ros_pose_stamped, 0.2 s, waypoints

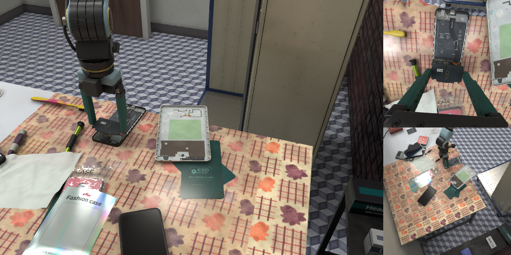R 765 -232 48, 0 0 -100, 1 100 0, 69. Camera 1304 131 551, -74 -22 -64, -30 95 2
pose: {position: {x: 0.7652, y: -0.2320, z: 0.0480}, orientation: {x: -0.006, y: -1.000, z: 0.001, w: 0.001}}
gripper: {position: 0.0693}

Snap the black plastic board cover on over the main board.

pose: {position: {x: 0.7653, y: -0.2329, z: 0.0421}, orientation: {x: -0.006, y: -1.000, z: 0.001, w: 0.001}}
gripper: {position: 0.0654}
